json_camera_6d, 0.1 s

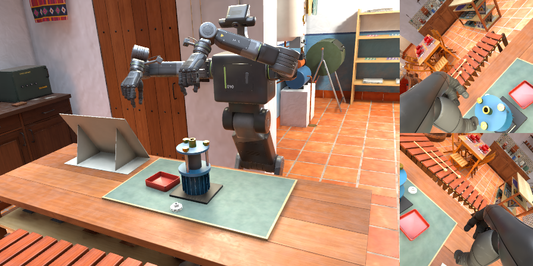R -270 -128 1414, 7 94 33, -34 33 -88, 25, tips 15 19 124, 16 74 125, 6 44 74, -10 40 66, -21 39 60. L -36 -161 1241, 8 94 33, 68 -29 68, 24, tips 15 -20 125, 16 -74 126, 6 -44 75, -10 -40 66, -22 -39 60. Base. Camera 1519, -7 -94 -33
{"right": {"position": [-0.270, -0.128, 1.414], "rotation": [0.939, 0.048, -0.341, -0.338, 0.332, -0.881], "gripper": 0.025, "thumb": [0.015, 0.019, 0.124], "index": [0.016, 0.074, 0.125], "middle": [0.006, 0.044, 0.074], "ring": [-0.010, 0.040, 0.066], "little": [-0.021, 0.039, 0.060]}, "left": {"position": [-0.036, -0.161, 1.241], "rotation": [-0.733, -0.169, 0.658, 0.675, -0.292, 0.677], "gripper": 0.024, "thumb": [0.015, -0.020, 0.125], "index": [0.016, -0.074, 0.126], "middle": [0.006, -0.044, 0.075], "ring": [-0.010, -0.040, 0.066], "little": [-0.022, -0.039, 0.060]}, "base": [0.000, 0.000, 0.000]}

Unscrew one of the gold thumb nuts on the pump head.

{"right": {"position": [-0.270, -0.129, 1.413], "rotation": [0.939, 0.049, -0.341, -0.338, 0.332, -0.881], "gripper": 0.011, "thumb": [0.016, 0.035, 0.121], "index": [0.017, 0.058, 0.122], "middle": [0.006, 0.044, 0.072], "ring": [-0.010, 0.040, 0.064], "little": [-0.021, 0.040, 0.058]}, "left": {"position": [-0.017, -0.106, 1.243], "rotation": [-0.679, -0.199, 0.707, 0.731, -0.276, 0.624], "gripper": 0.018, "thumb": [0.015, -0.025, 0.124], "index": [0.016, -0.066, 0.125], "middle": [0.006, -0.044, 0.074], "ring": [-0.010, -0.040, 0.065], "little": [-0.021, -0.039, 0.060]}, "base": [0.000, 0.000, 0.000]}
